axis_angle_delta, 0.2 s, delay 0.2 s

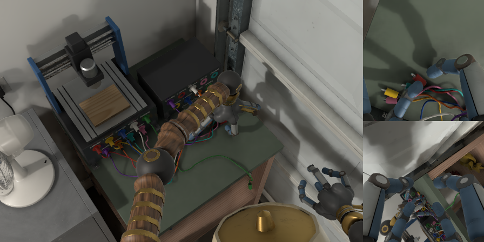R 545 -348 898, 85 17 -50, -34 90 -27, 61, tips 0 -40 179, 41 0 179, 0 41 179, -40 0 179. L 825 -79 827, 1 0 -100, -93 -36 -1, 18, tips 0 22 163, 146 0 157, -1 -16 156, -145 0 158. Base. Camera 4 114 2301, 50 -2 -87, -9 -100 -3

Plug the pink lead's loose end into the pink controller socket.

right position: 0.0 0.0 0.0; gripper: 6.2; thumb: 0.0 0.1 -0.1; index: 0.0 0.0 0.0; middle: 0.0 0.1 0.0; ring: 0.0 0.0 0.0
left position: -0.7 -0.2 -0.8; rotation: -0.22 0.98 -0.01 0.5; gripper: 1.5; thumb: 0.0 -0.7 0.0; index: 0.0 0.0 0.0; middle: 0.0 -0.3 0.7; ring: -0.1 0.0 -0.1
base: 0.0 0.0 0.0
